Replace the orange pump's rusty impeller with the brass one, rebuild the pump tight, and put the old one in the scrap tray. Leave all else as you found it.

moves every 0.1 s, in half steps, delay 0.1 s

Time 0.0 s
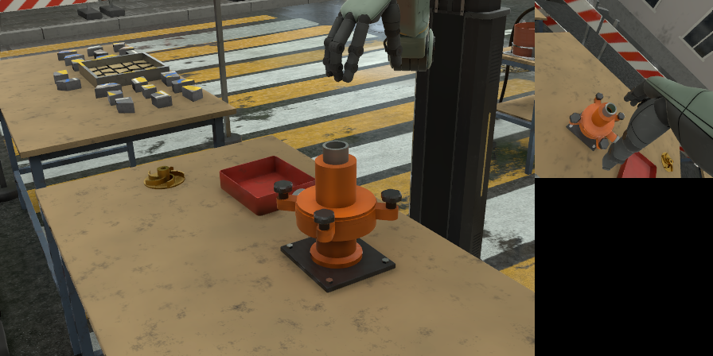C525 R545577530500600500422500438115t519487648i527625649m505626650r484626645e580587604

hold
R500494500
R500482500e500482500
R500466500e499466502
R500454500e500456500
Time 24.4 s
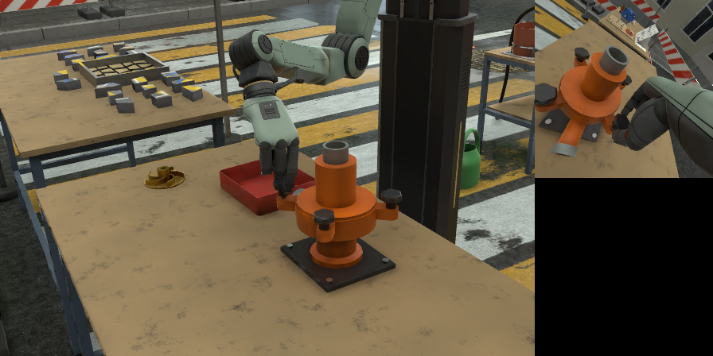C525 R502629521499600500534500406019t520529648i520582650m508552578r487550570e542591613

R500500500501422498500
R498500499501422498500
R498502499503428499500m500501499r500501499
R500500500502434501500
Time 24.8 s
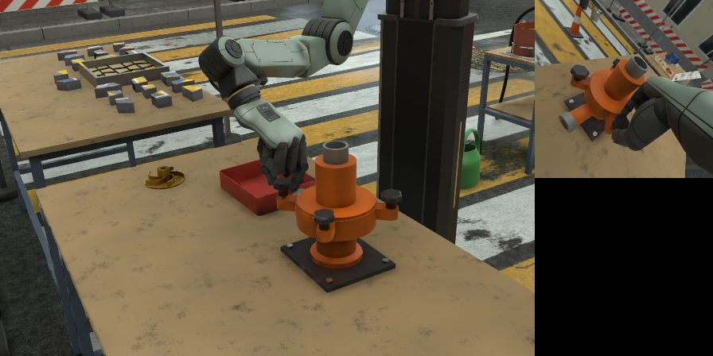C525 R502629521500600499581500441019t521529648i520582650m508553576r487551568e531580602

R500500500502438501500
R500502500502444501500
R500500500502452501500
R500496500502468501500
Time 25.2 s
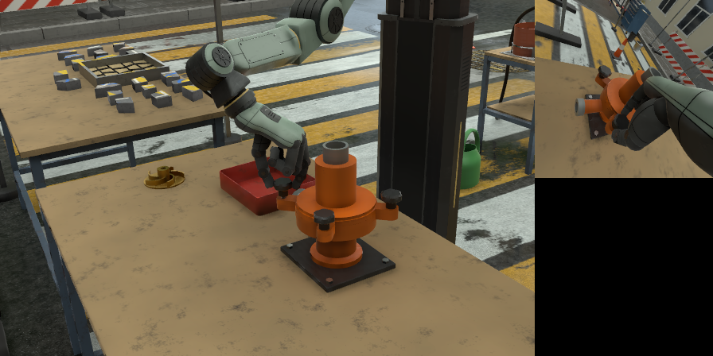C525 R502629521500600499599500486020t521529648i520582650m508554576r487551567e523561588

R501490498
hold
R499496502
hold
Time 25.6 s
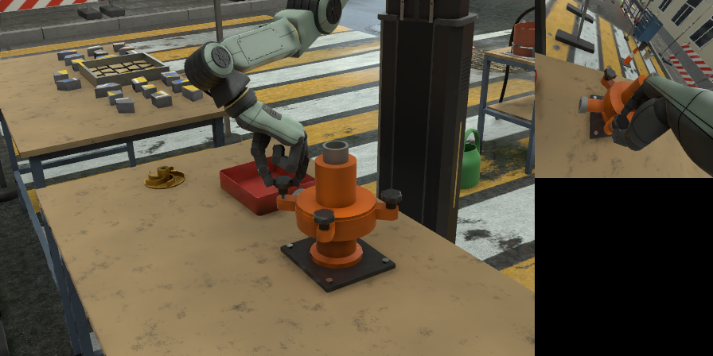C525 R502628521500600500600500491020t520529648i520582650m508554576r487551567e523558586

hold
R497486501500504500500
R491472505500512500500t500519495
R471482513500524500500
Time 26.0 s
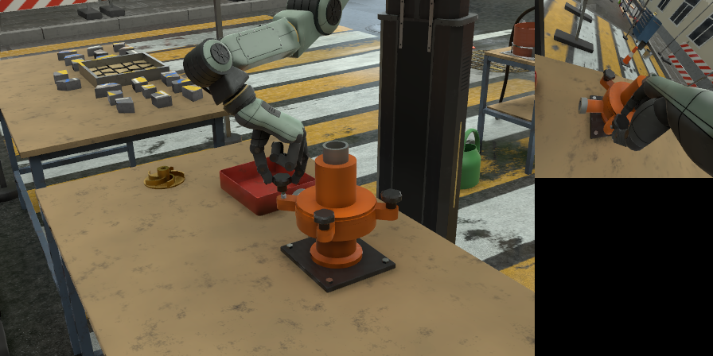C525 R501625521500600500599500487020t520529648i520582650m508554576r487551567e523561587

R450502520500536500500
R434526525501554498500
R424542527498570499500
R425552530498576499500
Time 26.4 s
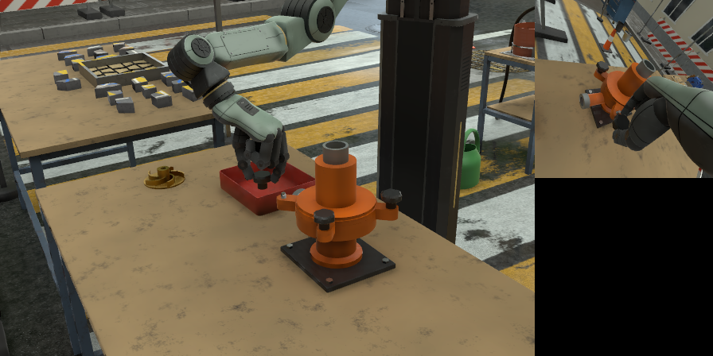C525 R487629526500600500587500450020t519529648i520582650m508554576r487551567e519567598

R430554528499580502500
R434558525499580502500
R437564525499580502500
R442570523499576502500
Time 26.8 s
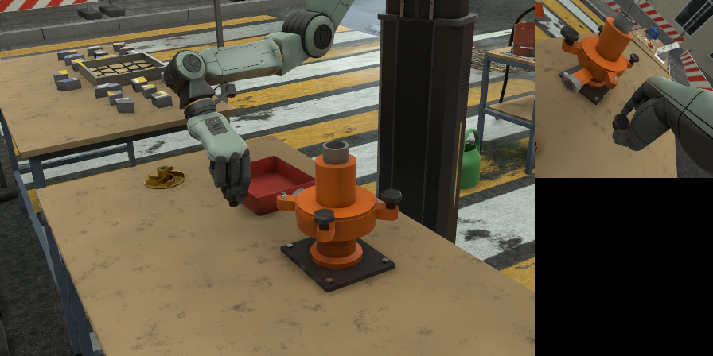C525 R473642532501600501543500410020t519529648i520582650m508554576r487551567e521579611

R451574518499570502500
R467576513498560504500
R481572506498546504500
R492556503500526504500
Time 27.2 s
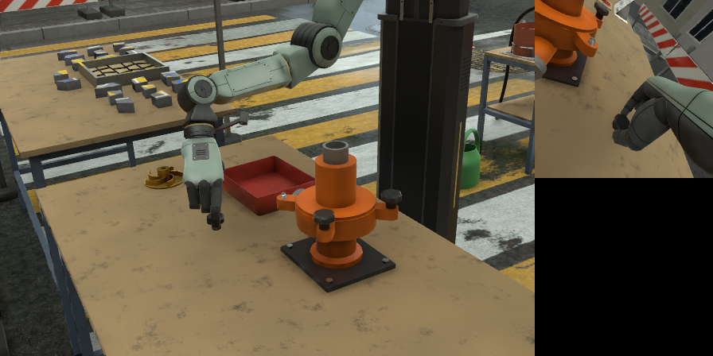C525 R465658535501600500499500400019t519529648i520582650m508554576r487551567e526585617

R497538501501510503500
R500520500
R501506498
Rt502519496
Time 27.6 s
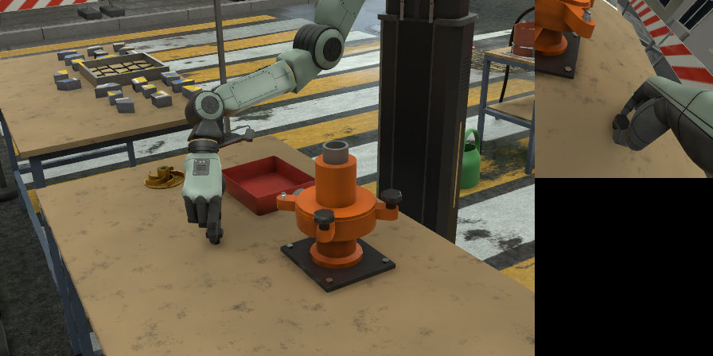C525 R464663535500600500494500400019t519529648i520582650m508554576r487551567e527586617

hold
R500500500t502514497i502487497
R500502500t501505499i501496499
Rt500500499i500501500
R500504500t500499500
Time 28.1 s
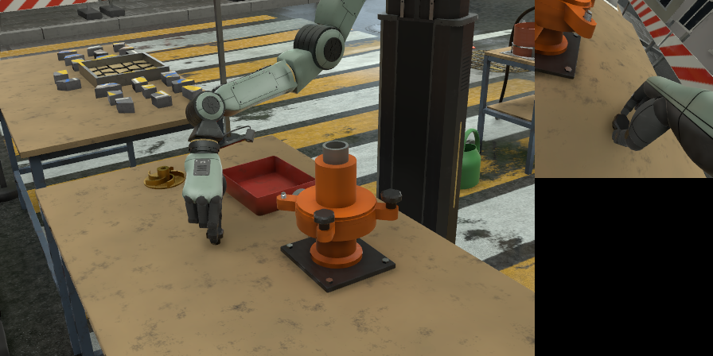C525 R464664535500600500494500400021t519528648i521583650m508554576r487551567e527586617

hold
Rt500499500i500501500
R500500500t500498500i500503500
Rt500494500i499507500m500499504r500499503
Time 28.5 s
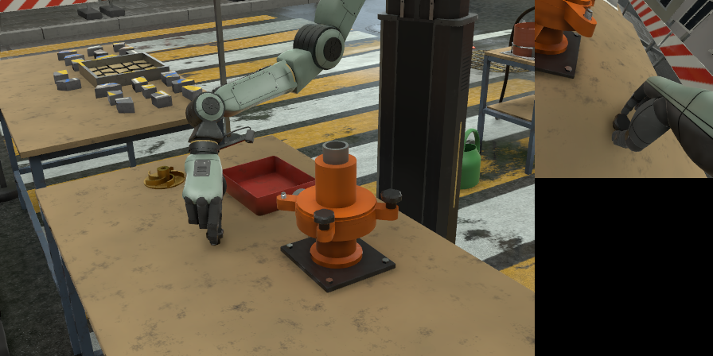C525 R464664535500600500494500400024t519526648i520585650m508554576r487551567e527586617

R500494500m500498508r500499506
R500476500t500497500m500498509r500499506
R502458501500502500500m500499508r500499507
R505440503500510500500m500500506r500499506
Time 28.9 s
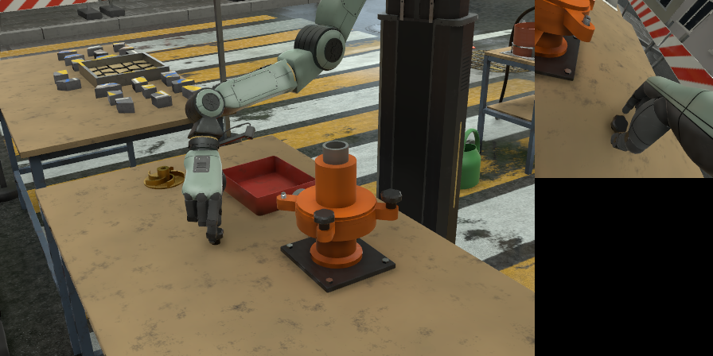C525 R464659535500600500494500400030t519522648i519591650m508552585r487550574e528587618

R515432505500518500500m500501504r500498505
R528436507500524500500r500499503
R539444510500528500500
R550450516500532500500m500500501
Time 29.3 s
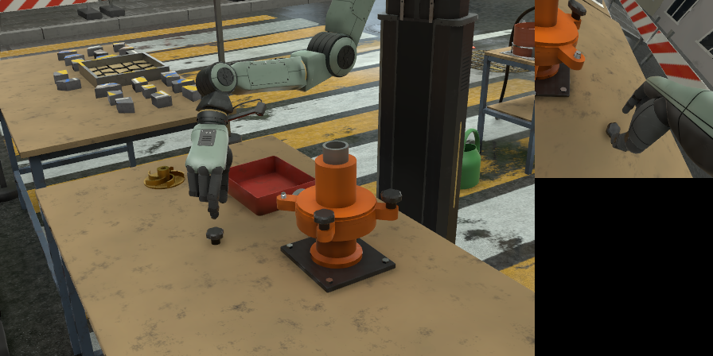C525 R470645537499600500477500403031t519522648i519591650m508553589r487548579e538594623

R562454519501536498500
R570458521501540498500
R578460523501546498500
R586464524501550498500
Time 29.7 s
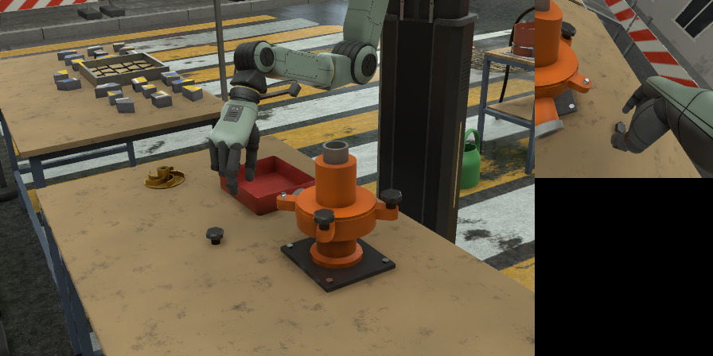C525 R485635541500600500448500414031t519522648i519591650m508552590r487548580e553601631

R591464523502552501500
R594464517502554501500
R597462507501554498500
R598460499501552498500
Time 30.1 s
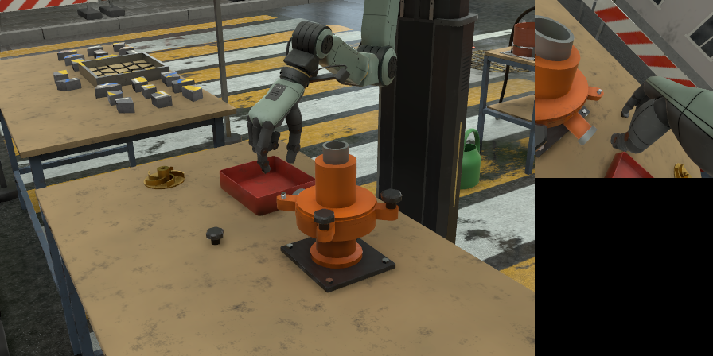C525 R502628545499600500422499438031t519522648i519591650m508552590r487548580e563604636

R598460486501548498500
R597460474501542498500
R594460464503528499500
R589462455504512497500
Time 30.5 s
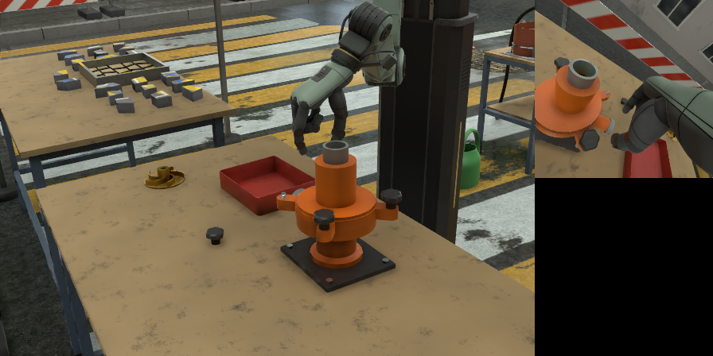C525 R526618541499600499405498469031t519522648i519591650m508552590r487548580e570603628

R585464446
R583466440
R576474441
R569486445
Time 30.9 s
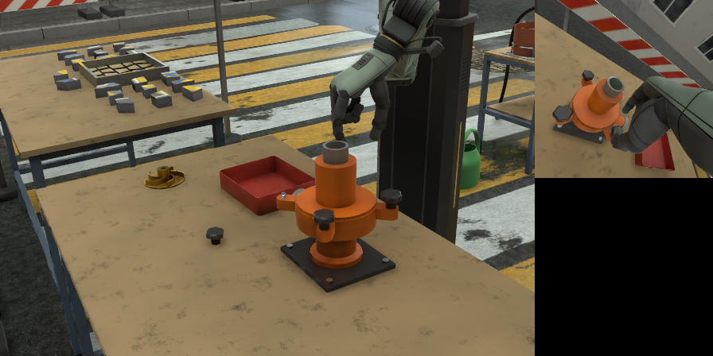C525 R542611530500600500404500471031t519522648i519591650m508552590r487548580e573599618

R561502452
R553518459
R540536468
R527550477498500499500
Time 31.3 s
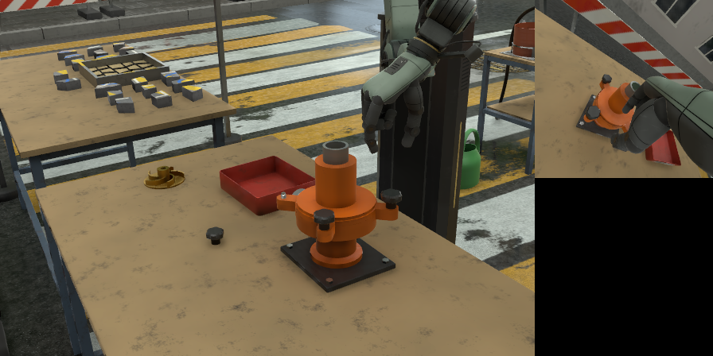C525 R555614519500600501404500470031t519522648i519591650m508552590r487548580e578595609

R515560487
R507566495
R504558497
R502544501
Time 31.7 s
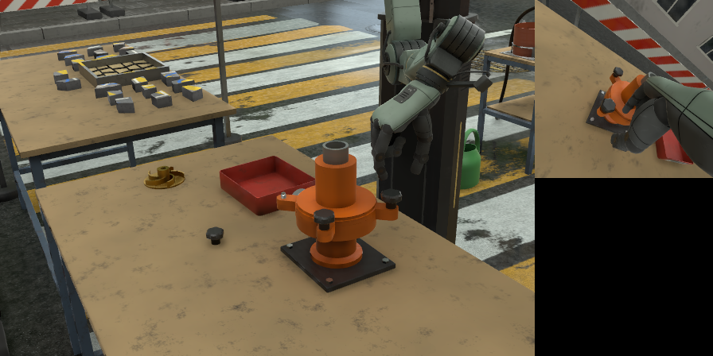C525 R558626518500600500404500471031t519522648i519591650m508552590r487548580e579596611

R500522500
hold
R500500500
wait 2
R503500490
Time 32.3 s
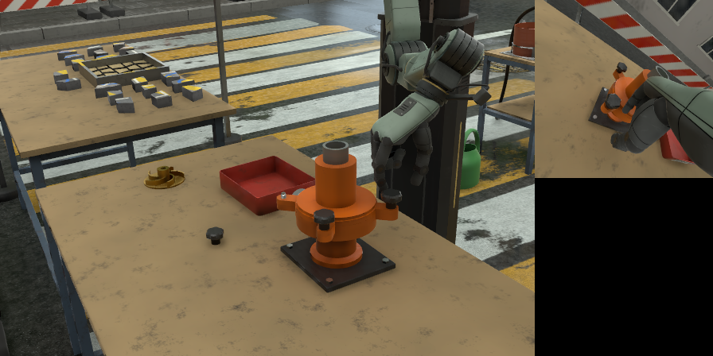C525 R558631517500600500404500471031t519522648i519591650m508552590r487548580e579597613

R503502479
R493500470
R481500462
R490498448
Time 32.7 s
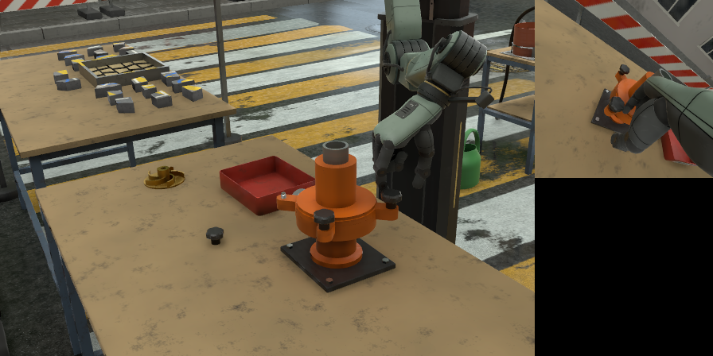C525 R557631514500600501404500471031t519522648i519592650m508552590r487548580e578595608

R509500440
R533500451i502493500
R548498475i502490500
R547498508i502489499
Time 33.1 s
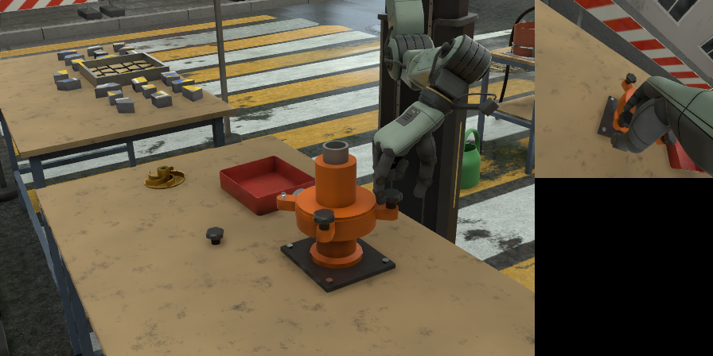C525 R559631503500600500404500471034t519522648i519598650m508552590r487548580e581590600

R537498534i500489499
R513500551
R489500559
R468502547
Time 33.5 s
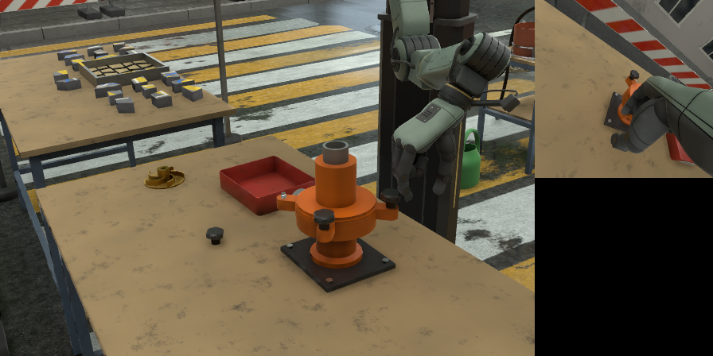C525 R566630509500600499405500470027t519522648i521583649m508552590r487548580e582594607

R454502526i498505500
R453502495i498508501
R462502468i498512501
R484500447i498516502
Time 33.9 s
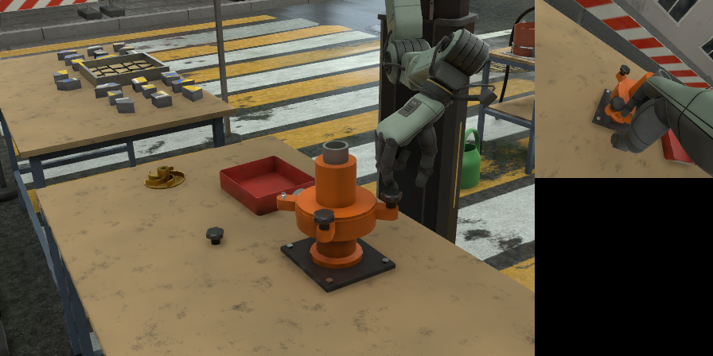C525 R557630514500600501404500471023t519522648i521577648m508552590r487548580e579595608

R505500427i498519502
R532504435
R549502468i501497500
R547494508i501495500
